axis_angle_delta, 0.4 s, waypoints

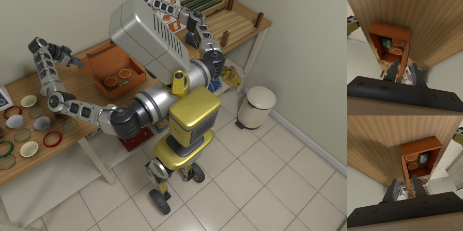R 583 -158 203, 1 62 -79, -100 2 1, 38. L 587 162 201, -2 -61 -79, 100 -2 -1, 33. Base. Camera -356 372 1007, 40 -37 -84, -66 -75 2

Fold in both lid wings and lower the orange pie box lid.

right position: 0.0 0.3 -0.4; rotation: -0.93 0.36 -0.03 0.2; gripper: 0.0
left position: -0.1 -0.4 -0.4; rotation: -0.71 0.60 0.37 0.6; gripper: 0.0
base: 0.0 0.0 0.0
